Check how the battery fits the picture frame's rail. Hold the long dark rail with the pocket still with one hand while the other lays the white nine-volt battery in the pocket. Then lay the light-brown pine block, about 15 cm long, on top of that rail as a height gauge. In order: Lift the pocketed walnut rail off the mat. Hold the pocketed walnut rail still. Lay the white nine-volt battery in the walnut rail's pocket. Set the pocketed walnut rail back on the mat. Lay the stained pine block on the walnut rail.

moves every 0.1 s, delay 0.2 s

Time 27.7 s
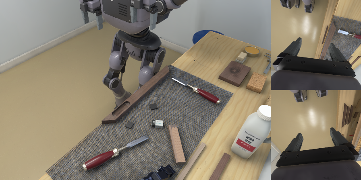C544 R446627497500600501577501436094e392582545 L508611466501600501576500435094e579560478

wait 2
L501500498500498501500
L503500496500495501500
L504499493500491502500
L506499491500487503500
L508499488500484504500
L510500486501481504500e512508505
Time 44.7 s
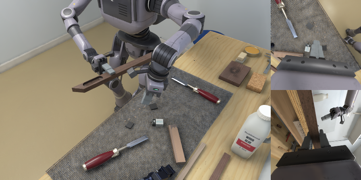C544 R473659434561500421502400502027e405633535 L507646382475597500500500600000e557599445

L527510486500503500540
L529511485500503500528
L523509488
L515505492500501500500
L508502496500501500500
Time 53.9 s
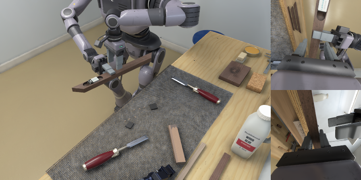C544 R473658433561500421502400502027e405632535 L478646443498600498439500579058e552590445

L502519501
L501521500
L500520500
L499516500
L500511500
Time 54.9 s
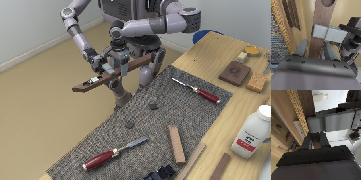C544 R473659433561500421502400501027e405633535 L480660445499600500439500579058e552595444

L500500500500500500460
hold
L500500501500500500463
hold
hold
L500500500
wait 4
R500499500500500500529
hold
hold
hold
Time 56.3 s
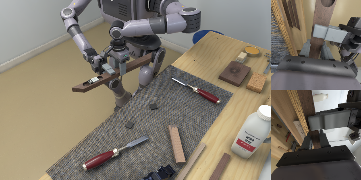C544 R473659434561500421503400502027e405633535 L480660445499600500439500579037e553595444

hold
hold
R499501502 L502499498
R496501505 L505499495500499500500
R491500511 L511500489500497500500
R486500519 L519500481500496500500
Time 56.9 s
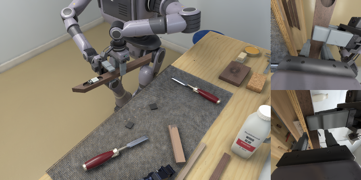C544 R473658434561500421503400502056e405633535 L481660445500600500439500579037e553595444

R482500523 L526501475499495500500
R482500524 L529501471499494500500e524503508
R485500521 L531501470500493500500e524504509
R489500514 L531501469500493500500e522504509
R494500508 L530502471500494500500
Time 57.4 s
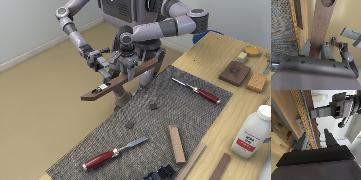C544 R465658444561501420503400501056e392636546 L493661432500600500432500573037e565598448

L527501473499495500500
L521504480499495500500
L514508486
L507510492500499500500
L503509497
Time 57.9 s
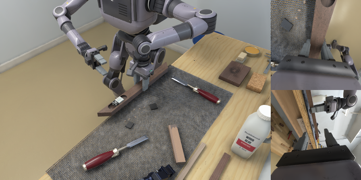C544 R463658447561500421503400501056e390635548 L506663419499600500425500566037e571601451

L500506500
hold
hold
hold
L500500500
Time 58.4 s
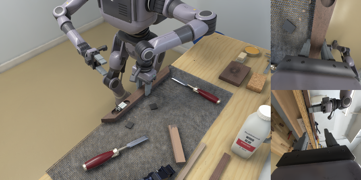C544 R463658447561500421503400501056e390635548 L507666417500600501425500566037e571601450

L500503500
L500505500
L500506500
L500500500500500500500
L500500500500500500500
hold
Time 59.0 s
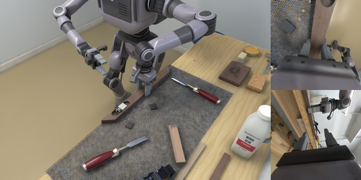C544 R463658448561500421503400502056e390635548 L507667417500600500424500566037e571602450

hold
hold
hold
L500500500499500500517
L500500500499499501500
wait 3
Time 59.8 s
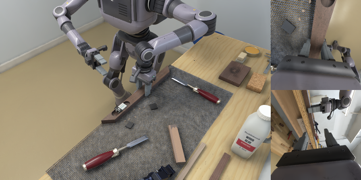C544 R463658447561500421502400502056e390635548 L507667417500600500424500565037e571602450

hold
hold
L500495500
L500489500
L501479498
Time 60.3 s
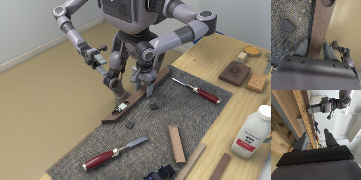C544 R463658447561500421503400502056e390635548 L507666417499600499424500565054e571602451

L502470495499498500494
L507469485497494501500
L512475474495490501500
L518485462494487502500
L522494454492484503500
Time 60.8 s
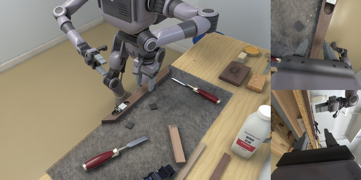C544 R463658448561500421503400502056e390635548 L510653411498600495419501558054e573599451

L524500450491482503500
L524501449491481502500
L524502449491481502500e492498496
L524502450490482503500e490498494
L524501450490482503500e487499493
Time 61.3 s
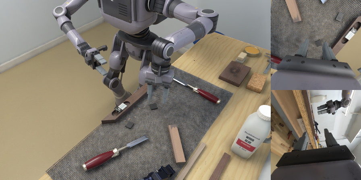C544 R463658447561500421503400502056e390635548 L522652385497598481404503529048e571600450

L523501452491483502500e483499493
L520501459492485502500
L516500467493488502500
L511500477495492501500
L506501485496495500500
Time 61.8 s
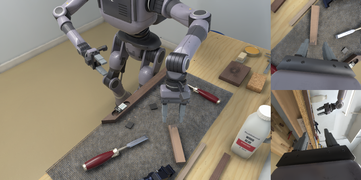C544 R463658447561500421502400502056e390636548 L533652362500594466400500500048e563600447

L503500492498497500500
L502500496
hold
hold
hold
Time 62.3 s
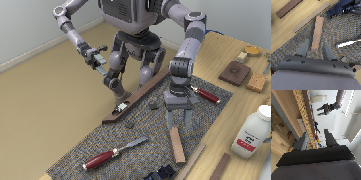C544 R463658447561500421503400502056e390636548 L534653358501593464400499495048e559600445

L500504498
L500509496
L499516493
L499522491
L499526489
L500525490500500499500
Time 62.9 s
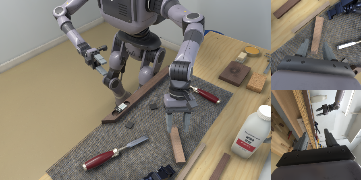C544 R463658447561500421503400502056e390636548 L534657356501593464400499495048e555603444

L500518493
L500509496
L500504498
hold
hold
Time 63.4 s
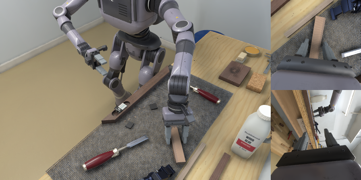C544 R463658447561500421502400501056e390636548 L534667352502593464400500495048e547608442

L500499500500500500460
L500499500500500500460
L500500500500500500460
hold
L500500500
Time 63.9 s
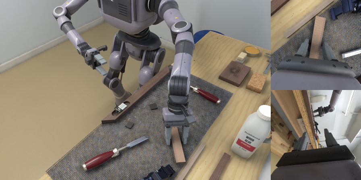C544 R463658447561500421503400502056e390636548 L534667352502593464400500495048e547608442

L500500500500500500469
hold
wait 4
L500491502
L499482505500501500500
L495474514500504500500
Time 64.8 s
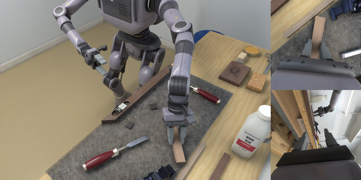C544 R463658447561500421502400501056e390636548 L534666352502593464400500495030e548607442

L490473524500507500500
L483482536500512501500
L476494545501516501500
L472500550501518500500
L471501551501519500500
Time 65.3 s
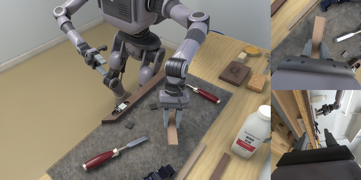C544 R463658447561500421502400502056e390636548 L527656367496593463401500512030e567601449

L471501552501520500500
L472501553501520500500
L471501553501520500500
L471501552501519500500e512502509
L474502548501518500500e508499507
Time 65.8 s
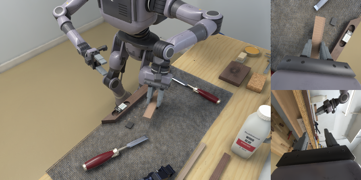C544 R463658447561500421503400502056e390636547 L514656392485593467410501543030e579603455

L478503541501515500500
L485507527501510500500
L492510514500506500500
L497507505
hold
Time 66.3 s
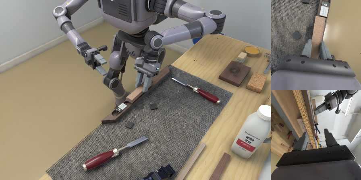C544 R463658447561500421503400502056e390635547 L504658413477593472424501565030e583604458

L500500501
hold
hold
L501502500501500500500
L501504500
L501505500
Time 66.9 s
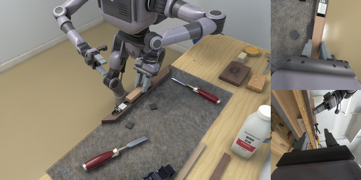C544 R463658447561500421502400502056e390635547 L504659413477593472424500565030e583604458

L500505500
L500505501
L500500500
hold
L500499500
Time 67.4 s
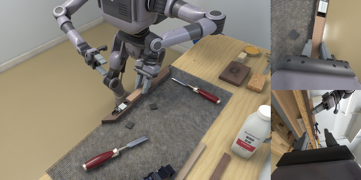C544 R463658448561500421503400502056e390635548 L504661413476593472424500565030e583605458

hold
hold
hold
L500500500500500500516
hold
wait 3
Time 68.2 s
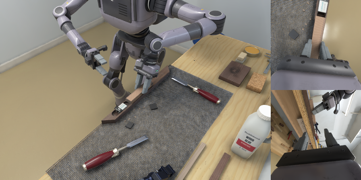C544 R463658447561500421503400502056e390635548 L504661413477593473424500565046e583605458

L500495501
L500487501
L501473505
L503462510500500501500
L504460515
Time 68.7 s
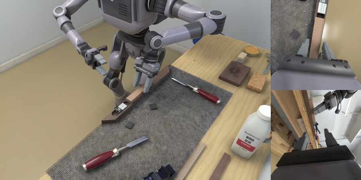C544 R463658447561500421502400501056e390635547 L504655414477593473424500565046e583604458

L505464517501500500500
L504475514
L502485509
L501494505
hold
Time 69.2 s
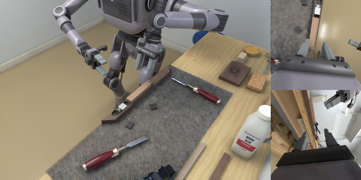C544 R463658447561500421503400502056e390635547 L506639421476593473424500565046e586604460

L500500500
hold
hold
hold
hold
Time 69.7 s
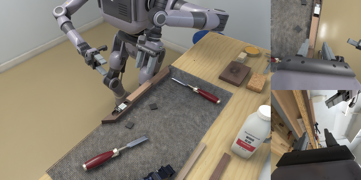C544 R463658447561500421503400502056e390635547 L506638422476593473424500565046e586603461

hold
hold
hold
hold
hold
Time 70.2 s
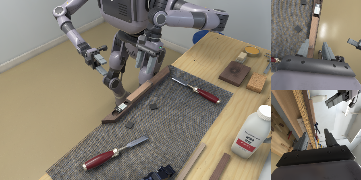C544 R463658447561500421502400502056e390635548 L506638422476593473424500565046e586603461

done
